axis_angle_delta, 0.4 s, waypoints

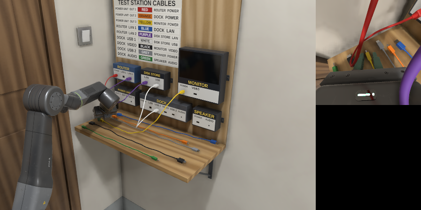R 636 279 823, 28 65 -71, 92 -40 0, 26. Base. Camera -201 -777 1426, 72 58 -37, 63 -78 0

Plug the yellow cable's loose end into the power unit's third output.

position: 0.1 0.4 -0.6; rotation: -0.06 0.01 1.00 0.6
base: 0.0 0.0 0.0
